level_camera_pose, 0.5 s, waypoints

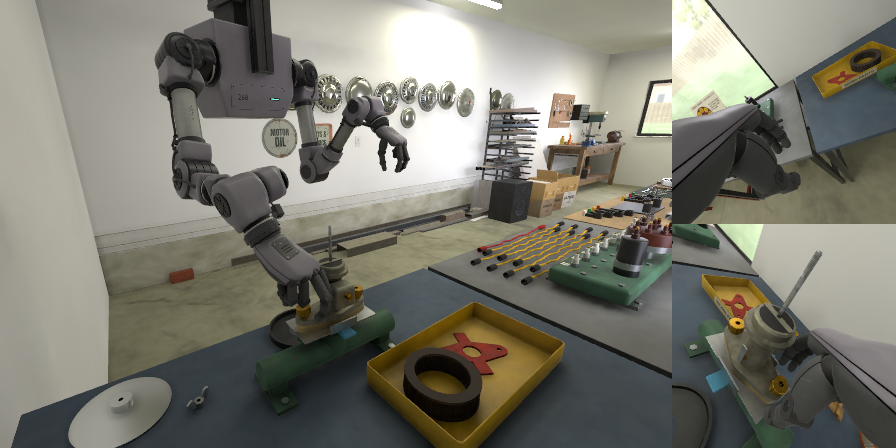R -62 310 506, 4 100 6, 87 0 -49, 60, tips 15 9 124, 24 84 125, 5 84 125, -11 40 66, -27 37 59. L 185 138 1081, 0 100 0, -76 0 65, 36, tips 15 -21 125, 23 -72 126, 5 -73 126, -11 -40 66, -27 -38 59. Base. Camera 466, 0 30 96, 100 1 0
R485577377504600506587500451060t500500500i500500500m500500500r500500500l500500500 L546535520500600500424500565036t500500500i500500500m500500500r500500500l500500500 B500500500

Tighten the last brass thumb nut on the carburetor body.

R484579377503600506588500453052t500505500i499495500m500495500r500500499l500501499
